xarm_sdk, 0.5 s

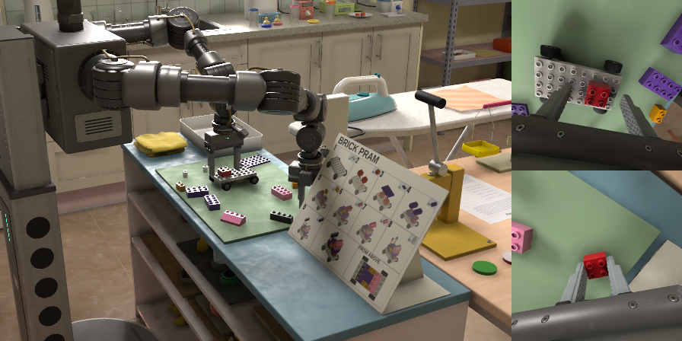R 575 -337 31, 0 0 -100, 61 -79 0, 30. L 463 -45 64, 0 0 -100, -100 -2 0, 75. Base. Camera -426 -1751 842, 47 80 -38, 86 -51 0
right.set_servo_cartesian([575.5, -337.2, 31.1, 179.9, 0.2, 37.9])
right.set_gripper_position(233)
left.set_servo_cartesian([463.0, -45.0, 63.6, 179.9, -0.1, -89.0])
left.set_gripper_position(577)
base.move(0.0, 0.0, 0.0)

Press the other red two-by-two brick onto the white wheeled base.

right.set_servo_cartesian([561.4, -252.0, 68.2, 179.9, -0.1, 28.9])
right.set_gripper_position(141)
left.set_servo_cartesian([524.5, -2.6, 97.1, 180.1, 0.0, -55.0])
left.set_gripper_position(587)
